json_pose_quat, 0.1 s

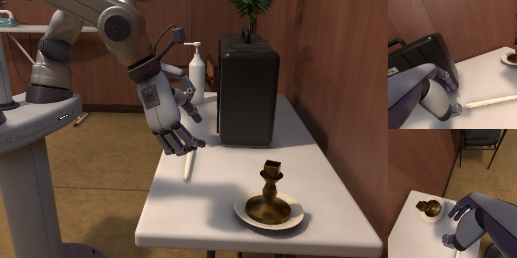R 720 -183 188, 34 69 -64, 28 -73 -63, 45, tips 16 21 137, 25 82 138, 6 82 138, -15 83 133. L 555 98 142, 28 -11 -95, -83 -53 -18, 36, tips 17 -25 136, 25 -77 138, 5 -78 138, -14 -81 134. Camera 956 -814 454, -33 87 -36, 93 36 1
{"right": {"position": [0.720, -0.183, 0.188], "rotation": [0.364, -0.904, -0.067, -0.216], "gripper": 0.045, "thumb": [0.016, 0.021, 0.137], "index": [0.025, 0.082, 0.138], "middle": [0.006, 0.082, 0.138], "ring": [-0.015, 0.083, 0.133]}, "left": {"position": [0.555, 0.098, 0.142], "rotation": [0.018, -0.862, 0.484, -0.150], "gripper": 0.036, "thumb": [0.017, -0.025, 0.136], "index": [0.025, -0.077, 0.138], "middle": [0.005, -0.078, 0.138], "ring": [-0.014, -0.081, 0.134]}}

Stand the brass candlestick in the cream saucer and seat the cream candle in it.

{"right": {"position": [0.696, -0.180, 0.182], "rotation": [0.378, -0.910, 0.004, -0.170], "thumb": [0.017, 0.022, 0.137], "index": [0.025, 0.081, 0.138], "middle": [0.005, 0.082, 0.138], "ring": [-0.014, 0.083, 0.133]}, "left": {"position": [0.577, 0.083, 0.115], "rotation": [0.014, -0.842, 0.531, -0.092], "gripper": 0.040, "thumb": [0.017, -0.023, 0.137], "index": [0.025, -0.079, 0.138], "middle": [0.005, -0.080, 0.138], "ring": [-0.015, -0.081, 0.134]}}
